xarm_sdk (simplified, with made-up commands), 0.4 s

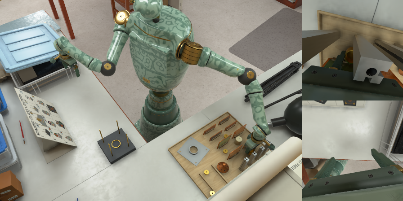R 408 -398 1041, 0 0 -100, 0 -100 0, 110. L 62 716 816, -1 0 -100, 95 -30 -1, 45. Base. Camera 958 755 2142, -48 -42 -77, -64 77 -2
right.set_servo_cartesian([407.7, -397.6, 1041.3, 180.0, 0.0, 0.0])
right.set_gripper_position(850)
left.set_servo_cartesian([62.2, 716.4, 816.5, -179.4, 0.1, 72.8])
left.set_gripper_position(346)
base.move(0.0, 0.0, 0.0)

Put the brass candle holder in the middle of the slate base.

right.set_servo_cartesian([407.9, -397.7, 1041.2, 180.0, 0.0, 0.0])
left.set_servo_cartesian([63.0, 715.2, 885.6, -179.4, 0.0, 72.8])
left.set_gripper_position(269)
base.move(0.0, -0.1, 0.0)
